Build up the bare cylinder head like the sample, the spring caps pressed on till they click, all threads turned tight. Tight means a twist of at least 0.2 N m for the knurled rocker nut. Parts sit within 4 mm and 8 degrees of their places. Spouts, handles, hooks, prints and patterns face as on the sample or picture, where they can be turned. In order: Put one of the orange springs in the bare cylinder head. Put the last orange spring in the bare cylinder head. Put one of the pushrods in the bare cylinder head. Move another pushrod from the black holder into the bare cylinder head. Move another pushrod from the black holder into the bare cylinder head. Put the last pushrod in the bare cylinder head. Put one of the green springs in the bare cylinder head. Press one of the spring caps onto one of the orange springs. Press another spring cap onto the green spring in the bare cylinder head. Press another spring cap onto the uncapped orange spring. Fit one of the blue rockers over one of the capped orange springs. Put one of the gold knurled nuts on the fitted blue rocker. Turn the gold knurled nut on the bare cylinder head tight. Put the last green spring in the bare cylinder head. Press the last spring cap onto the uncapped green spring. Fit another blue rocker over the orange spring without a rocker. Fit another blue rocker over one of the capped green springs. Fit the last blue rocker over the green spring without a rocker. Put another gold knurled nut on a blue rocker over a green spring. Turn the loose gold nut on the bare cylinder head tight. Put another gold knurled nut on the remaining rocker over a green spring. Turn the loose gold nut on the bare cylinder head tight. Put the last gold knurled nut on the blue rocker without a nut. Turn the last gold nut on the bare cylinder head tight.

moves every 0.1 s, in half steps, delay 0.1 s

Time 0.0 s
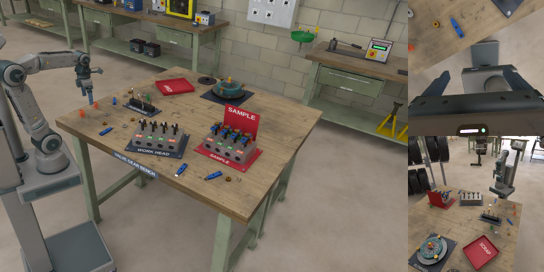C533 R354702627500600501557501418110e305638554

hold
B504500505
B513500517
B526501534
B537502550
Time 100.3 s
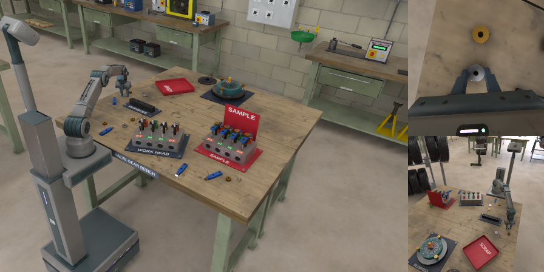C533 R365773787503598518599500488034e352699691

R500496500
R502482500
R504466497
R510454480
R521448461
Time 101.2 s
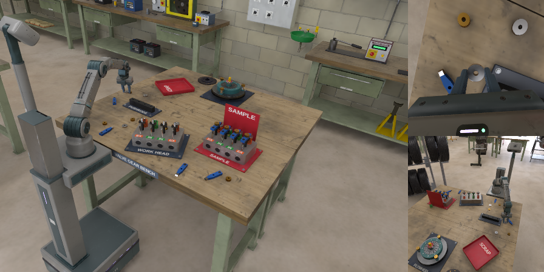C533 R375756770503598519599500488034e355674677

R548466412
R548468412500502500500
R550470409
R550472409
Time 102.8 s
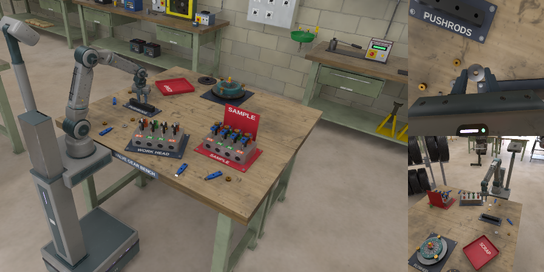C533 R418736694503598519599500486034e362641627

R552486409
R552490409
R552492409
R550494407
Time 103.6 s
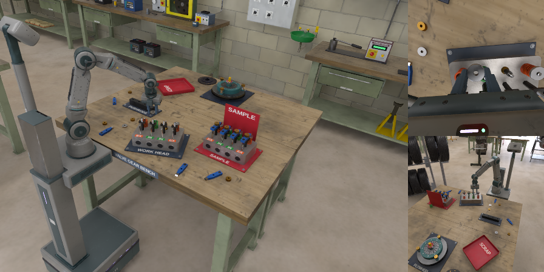C533 R440734654503598519599500484034e363639615

R515516471
R506518489
R502512498
hold
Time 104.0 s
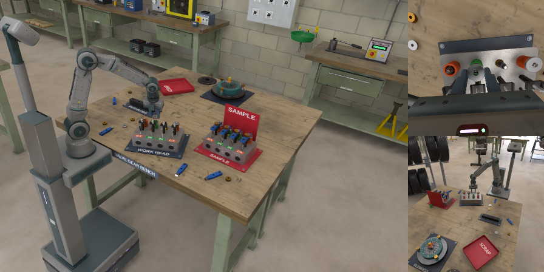C533 R443737649503598519599500484034e366640615

hold
hold
R500508500
R502514500
R502516500
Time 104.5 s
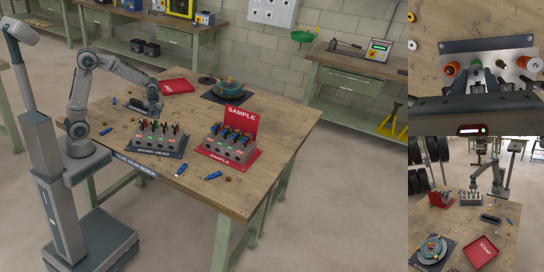C533 R443738649503598519599500484034e367640615

R500516500
hold
hold
R500500500
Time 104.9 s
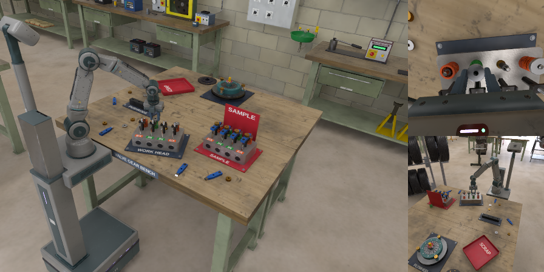C533 R443741649503598519599500484034e368640616

hold
R500502500
R500510500
R500520500
R500522500
R500520500
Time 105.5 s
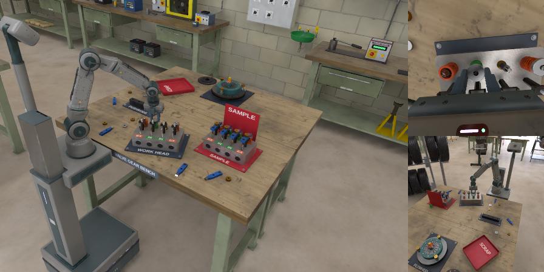C533 R443743649503598519599500484034e369641616

R500522498
R500530498
R500534498
R500536498
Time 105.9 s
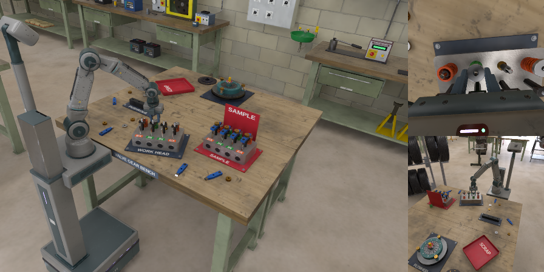C533 R443744649504598520599499485034e369641617

hold
R500534498
R500524498
R500514498
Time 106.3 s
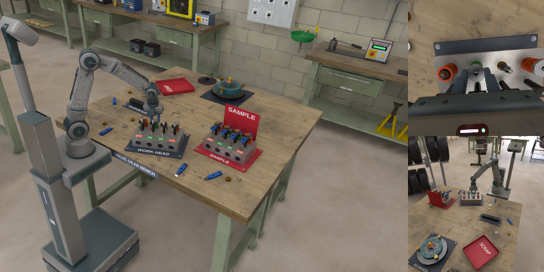C533 R443744649504598520599499485033e369641616

R500506498
R500500498
hold
hold
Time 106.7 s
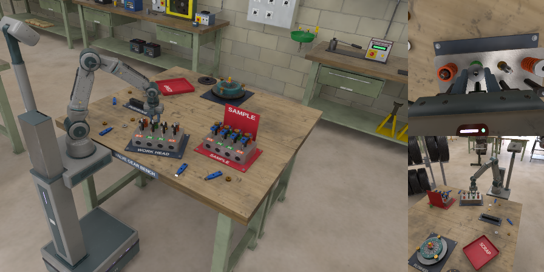C533 R443744649504598519599499485033e369641616

R500500498498500502510
R500500498498500502509
hold
hold
R500496502
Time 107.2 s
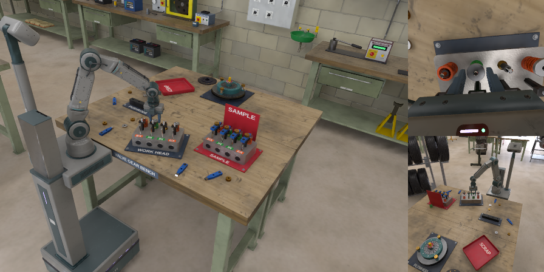C533 R443744649503598518599500485042e369641617

R500482500
R500468502
R498466509
R495472519
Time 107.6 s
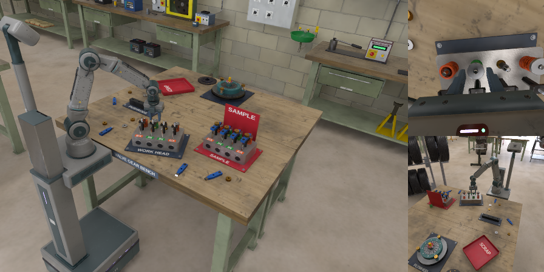C533 R443740649503598518599500485042e368640616

R488482547502502500500
R482488575502504500506
R475496594
R473500603502502498500
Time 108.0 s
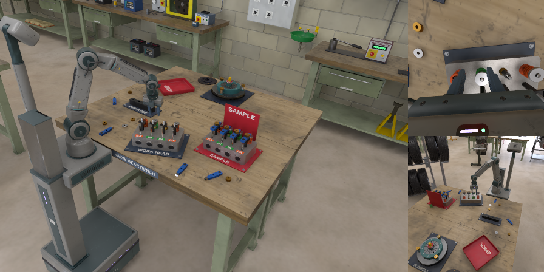C533 R441735659503598519599500483048e366640617

R473504605506504497500
R471506605508504499500
R473508605508504499500
R473510607506502499500
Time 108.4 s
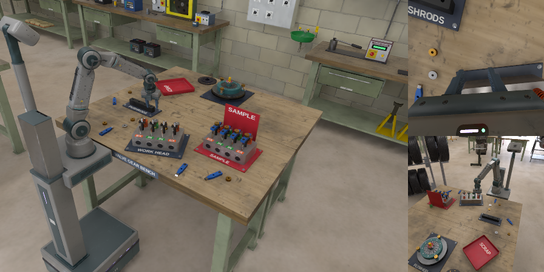C533 R433736684505597523598500480048e367642626

R473510607508502499500
R471512605508502499500
R473512605510504498500e500520553
R473514605510504498500e498522555
